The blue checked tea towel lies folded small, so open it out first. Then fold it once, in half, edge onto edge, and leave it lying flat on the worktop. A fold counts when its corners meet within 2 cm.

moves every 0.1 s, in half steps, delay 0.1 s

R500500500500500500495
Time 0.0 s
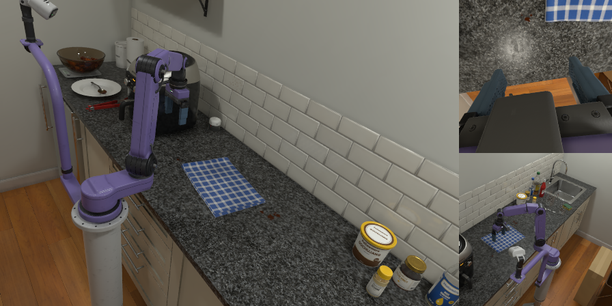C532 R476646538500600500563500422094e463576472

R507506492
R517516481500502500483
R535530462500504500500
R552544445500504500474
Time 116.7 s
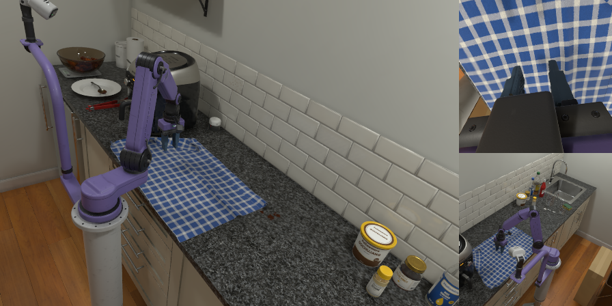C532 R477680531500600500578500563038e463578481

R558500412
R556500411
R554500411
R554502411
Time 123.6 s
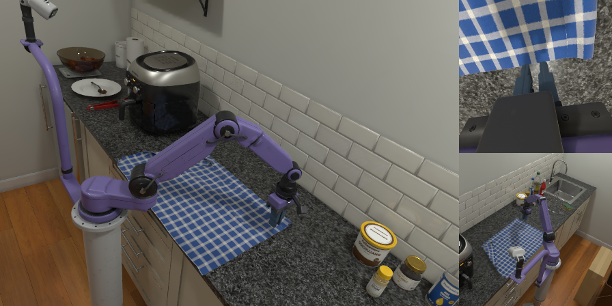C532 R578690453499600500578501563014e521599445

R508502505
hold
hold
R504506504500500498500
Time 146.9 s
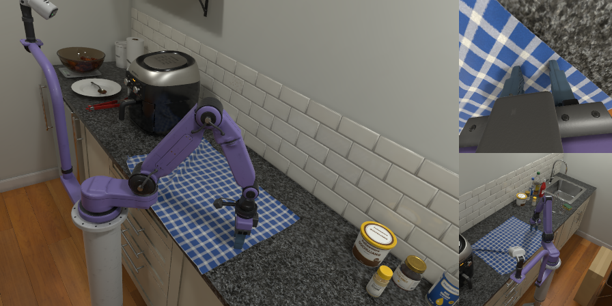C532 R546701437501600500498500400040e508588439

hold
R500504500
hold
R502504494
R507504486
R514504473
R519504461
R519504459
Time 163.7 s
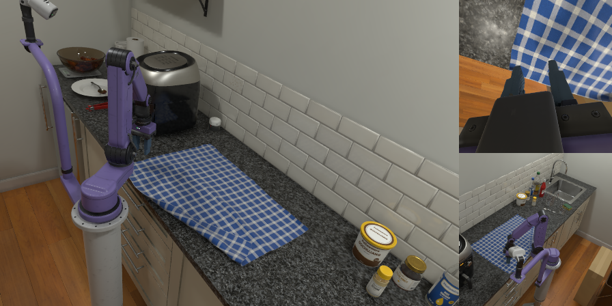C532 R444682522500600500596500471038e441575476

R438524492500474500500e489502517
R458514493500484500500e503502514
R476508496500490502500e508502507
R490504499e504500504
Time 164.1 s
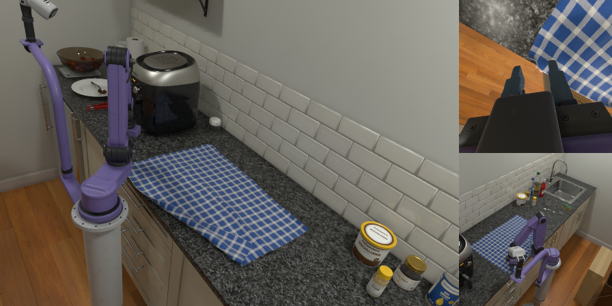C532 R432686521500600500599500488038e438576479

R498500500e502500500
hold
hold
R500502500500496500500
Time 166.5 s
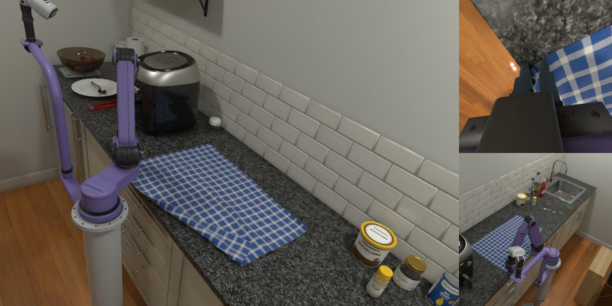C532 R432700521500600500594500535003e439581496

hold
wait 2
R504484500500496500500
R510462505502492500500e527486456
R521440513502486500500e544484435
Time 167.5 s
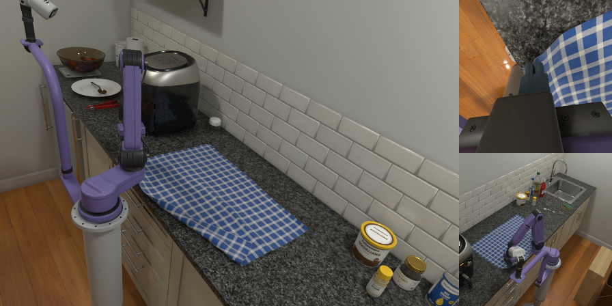C532 R437685524501600501589499546002e448577481

hold
hold
hold
hold
R509490509500496498500
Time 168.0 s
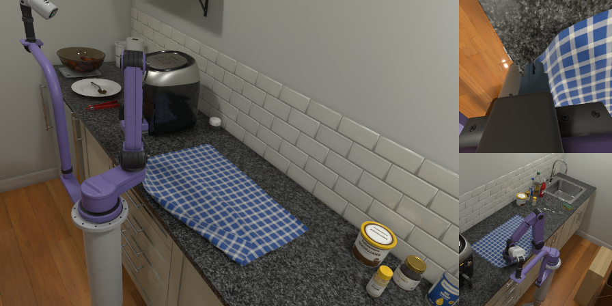C532 R439683525500600501588499548002e449577480

R525478518500492498500
R544464531502488500500
R559456544502486500500
R571458553500486498500
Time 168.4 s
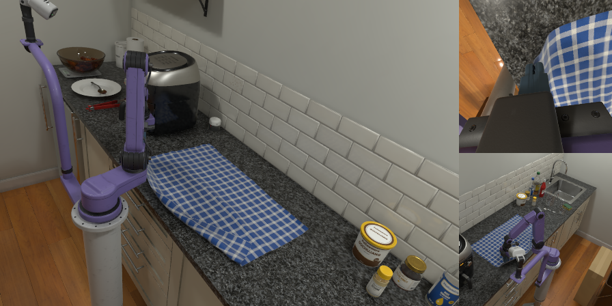C532 R446677531501600502584499554002e452576479

R576466557500486498500
R578474559502484498500
R580480559502486498500
R580486561502486498500
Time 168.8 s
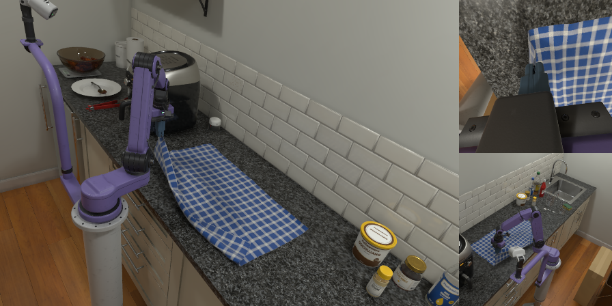C532 R463670544501600502578498563002e457578483

R580492563502486498500
R580500563502486498500
R580508563502488498500
R578514563502488498500
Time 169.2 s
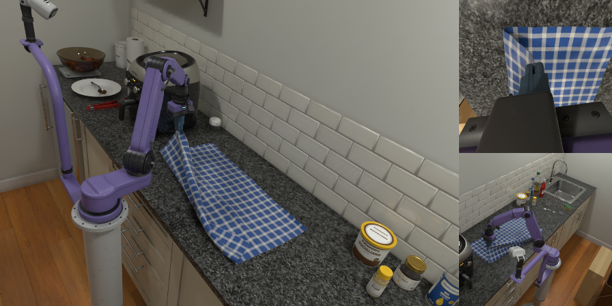C532 R483669560502600503570497571002e467585498

R576520563502486498500
R574530561502484498500
R572538561502484498500
R566546558502484498500
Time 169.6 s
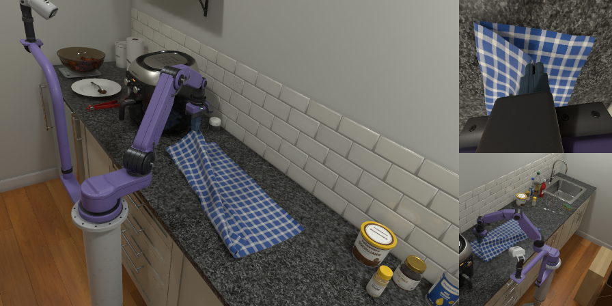C532 R498674572502600504563496578002e474593508

R557550552502486498500
R542542539502488498500
R526530524502492498500
R511514513
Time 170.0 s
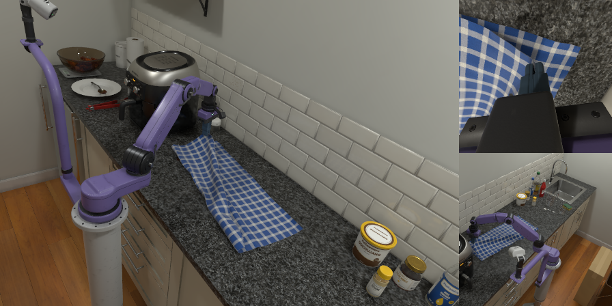C532 R509684581502600504554495584002e481608519

R502504504500498500500
hold
R500500500
hold
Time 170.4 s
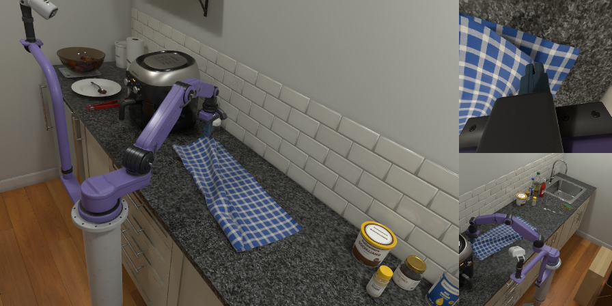C532 R510685582503600505553495584002e482610520

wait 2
R504508504502502500500
R507518509504504498500
R515530513506506496500
R521540519506508496500
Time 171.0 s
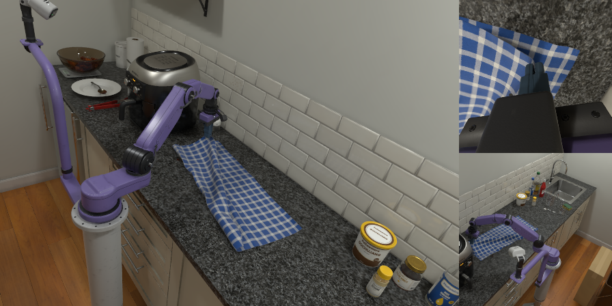C532 R511688584503600507555493583002e483611520

R525538522508508495500
R524528526508506495500
R526516526508504497500
R526508526508504497500
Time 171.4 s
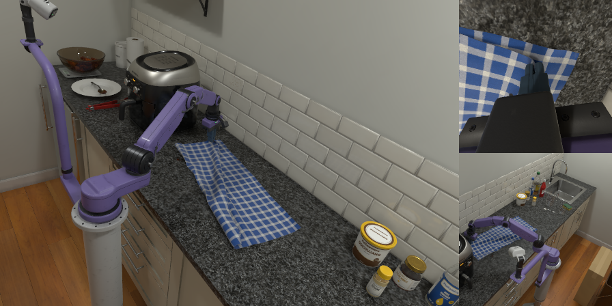C532 R516695589507599512559486579002e485617523

R526504526508504495500
R522504526506502494500
R519502519504502496500
R511500513504502498500
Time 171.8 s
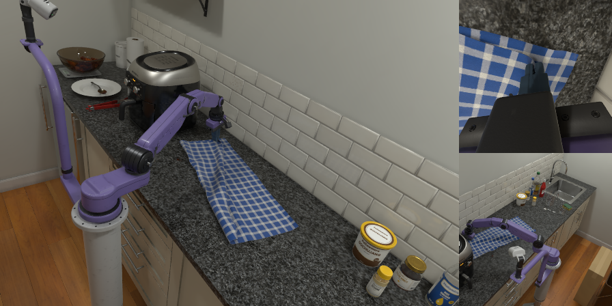C532 R521696594510598517560480577002e487623525

hold
R502500502
hold
hold
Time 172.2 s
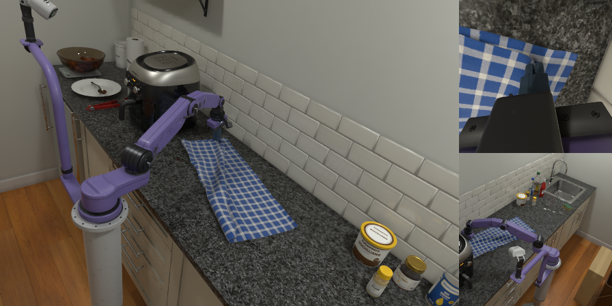C532 R522696595511598518561479576002e487625526

R492490497
R482478495498498500500
R471464490496498502500
R461452487
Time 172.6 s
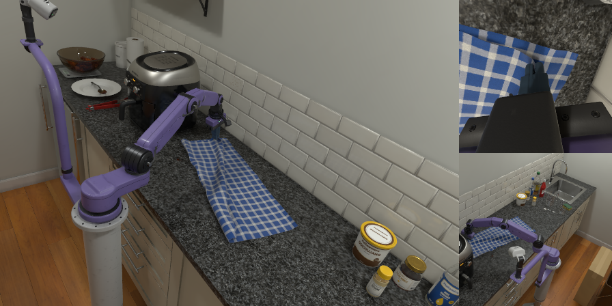C532 R519692594510598517560480577002e485620525

R455446485498500504500
R457442485496500504500
R459440487494500504500
R461438487
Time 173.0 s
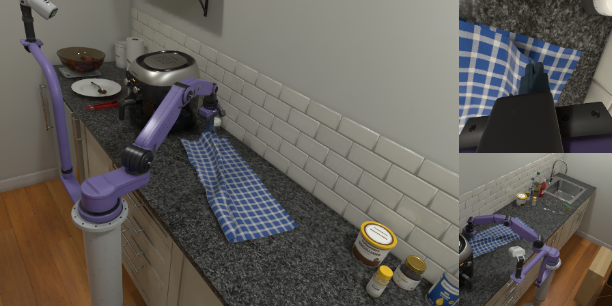C532 R510681591508599515561483578002e481612522

R465438488496500502500
R467436490494500504500
R474436494
R484436495
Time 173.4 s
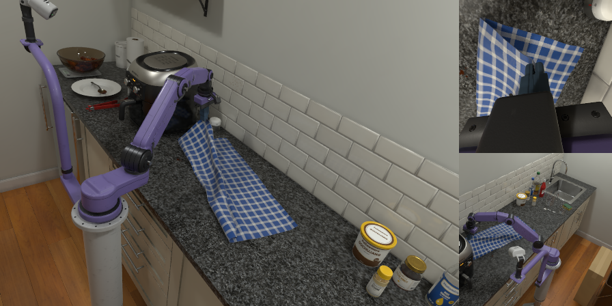C532 R503666589507599511561487578002e476605519

R492438497
R496440500
R498454502
R500470500
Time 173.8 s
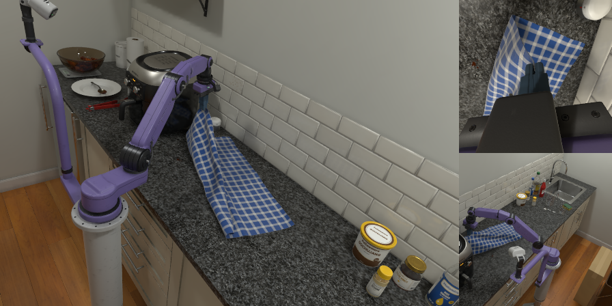C532 R501653588506599511561487578002e474602519

R500486500
hold
hold
hold
hold
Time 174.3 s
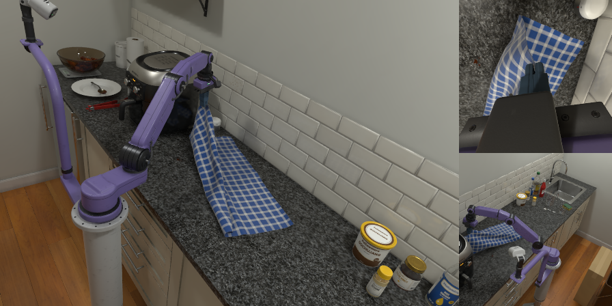C532 R501650588506599511561488578002e474603519

R502500502
hold
hold
hold
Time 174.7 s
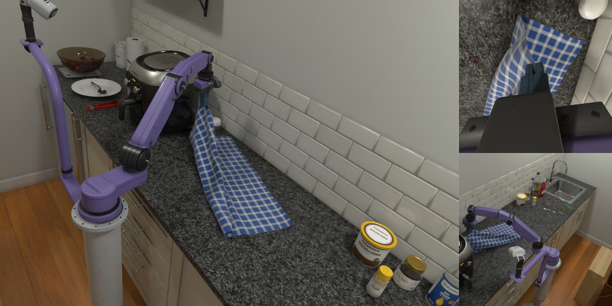C532 R501650589506599511561488578002e474603520

hold
hold
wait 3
R492498493498500502500
R481496485
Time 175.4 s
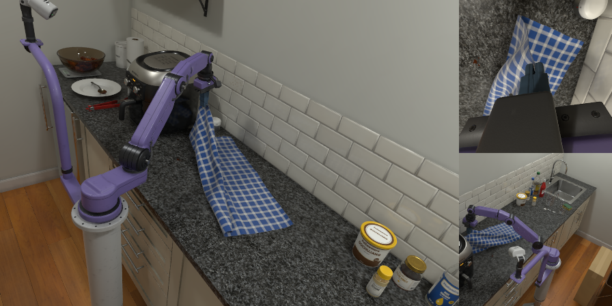C532 R501650589506599511561488578002e474603520

R470494472498500502500
R459492459496500502500
R453490455496500504500
R451490453494502504500
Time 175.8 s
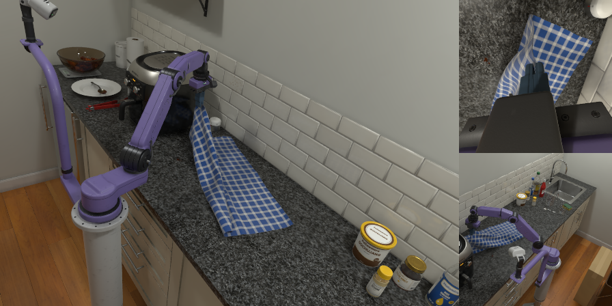C532 R495649583505599509562490578002e471596514

R451490453494502504500
R451490453
R451492451496502504500
R453494449494502504500
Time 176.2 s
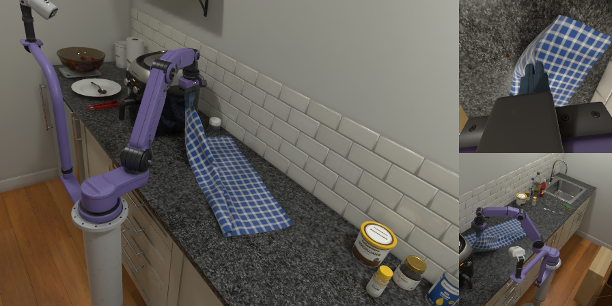C532 R484647572503600506562494578002e466587503

R453496449494502502500
R453496449496504502500
R455496451496504504500
R459496455496502504500
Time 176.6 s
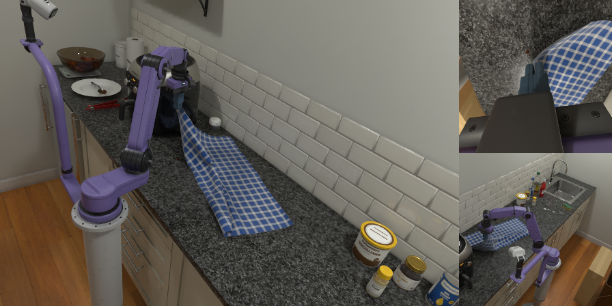C532 R473646559501600502565498576002e460580491

R468498466
R479500477498500502500
R491500489
hold
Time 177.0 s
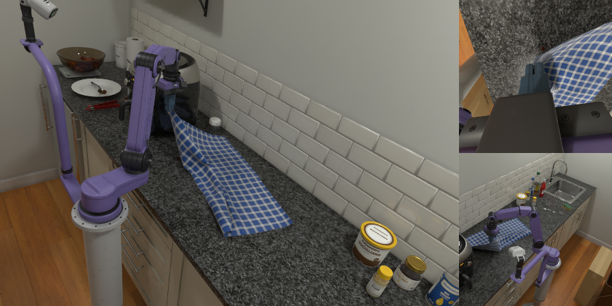C532 R467645553500600500565500576002e458579486

R500500500
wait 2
R494502494
R487504487500502500500
R477508478
